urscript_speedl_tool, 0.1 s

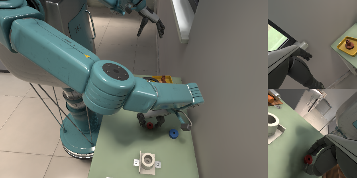R 79 565 317, -1 100 0, -98 -1 22, 37, tips 15 21 124, 24 72 125, 6 73 125. L 92 403 750, 0 100 0, -100 0 7, 96, tips 15 12 123, 21 -106 124, 4 -106 125. Base. Camera 1387, 2 74 67, 100 -2 0

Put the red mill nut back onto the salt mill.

speedl(in_tool([0.004, -0.001, 0.031, 0.00, 0.00, 0.00]), a=5) # right
rq_move(207) # right
set_thumb([-0.009, 0.032, 0.000]) # right
set_index([0.000, -0.042, 0.000]) # right
set_middle([0.000, -0.042, 0.000]) # right
speedl(in_tool([0.000, 0.000, 0.000, 0.00, 0.00, 0.00]), a=5) # left
rq_move(0) # left
set_thumb([0.000, 0.000, 0.000]) # left
set_index([0.000, 0.000, 0.000]) # left
set_middle([0.000, 0.000, 0.000]) # left
set_base([0.000, 0.000, 0.00])
